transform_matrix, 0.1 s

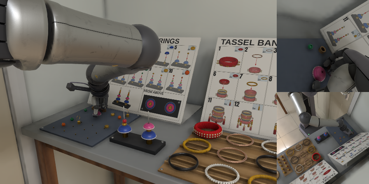R 574 45 807, -6 13 -99, 93 38 0, 23, tips 13 14 91, 14 64 91, 5 36 62, -8 34 55. Base. Camera -114 -461 1143, 86 42 -29, 43 -90 -3
matrix: -0.374 0.926 -0.055 0.574 0.917 0.378 0.126 0.045 0.138 -0.003 -0.990 0.807; gripper: 0.023; thumb: 0.013 0.014 0.091; index: 0.014 0.064 0.091; middle: 0.005 0.036 0.062; ring: -0.008 0.034 0.055
base: 0.000 0.000 0.000

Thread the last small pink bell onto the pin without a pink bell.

matrix: -0.375 0.926 -0.055 0.573 0.917 0.379 0.127 0.045 0.138 -0.002 -0.990 0.802; gripper: 0.024; ring: -0.008 0.033 0.055
